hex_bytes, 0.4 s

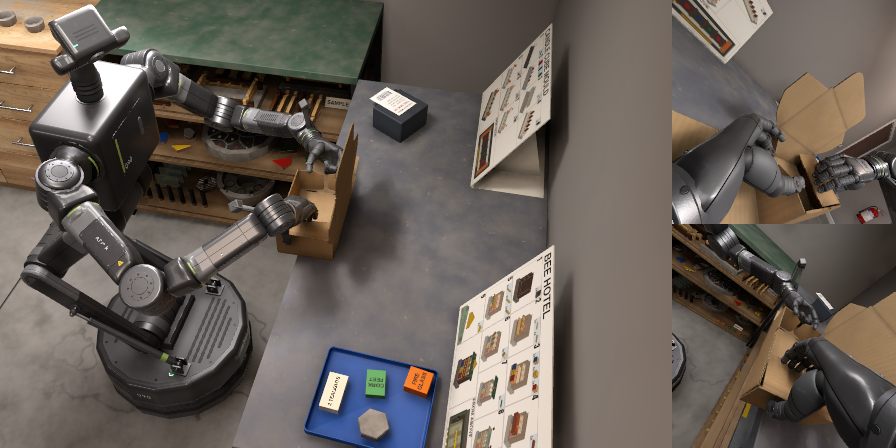R -124 1186 1035, 3 100 9, 29 -10 95, 62, tips 15 10 124, 21 87 125, 4 86 125, -12 86 122, -28 88 109. L -51 1176 1224, -18 -6 -98, -98 2 18, 41, tips 19 -9 125, 16 -85 126, 6 -44 73, -9 -41 65, -21 -39 58. Base. Camera 1250, -1 75 66, 100 2 0

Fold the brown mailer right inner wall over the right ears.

7F9799905A038017F9DE181D97C79E8007277E780176F7EB8017CD8008037CA802803804804800800800922800800800800800800800800800800800800800800800800800800
